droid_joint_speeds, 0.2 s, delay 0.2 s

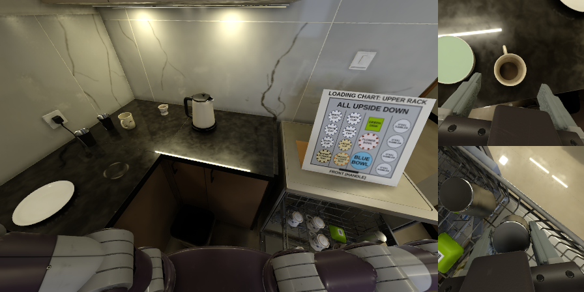R joints 86 77 5 61 -142 -20 116, 152 -773 636, 24 -34 -91, -83 -56 -1, 57. L joints 112 1 13 116 -142 -40 97, 4 555 969, 26 39 -88, 83 -55 1, 94. Torso joints 586. Base. Head 0 43. Camera 22 -2 1467, 73 0 -68, 0 -100 0

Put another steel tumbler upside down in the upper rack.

[0.00, 0.12, -0.03, -0.10, -0.03, -0.01, 0.03, 0.49, 0.00, -0.01, 0.00, 0.01, 0.00, 0.00, 0.00, 0.00, 0.000, 0.000, 0.000, 0.00, 0.00, 0.00]
